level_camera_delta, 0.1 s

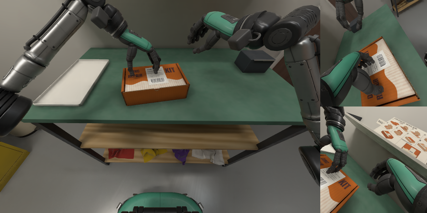R 116 146 398, -34 78 53, -42 -62 66, 19, tips 15 30 125, 22 64 125, 5 64 126, -13 65 122, -27 67 110. L -61 226 365, -1 100 -7, -97 -3 -25, 75, tips 15 -2 124, 21 -91 125, 4 -93 126, -13 -92 122, -27 -92 108. Base. Head 0 33. Camera 1146, 0 77 64, 100 0 0

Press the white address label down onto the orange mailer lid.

R547510530489482493500t500499500l500500500 L501512497499500500499t500500500i500500500m500500500r500500500l500498499 B500500500
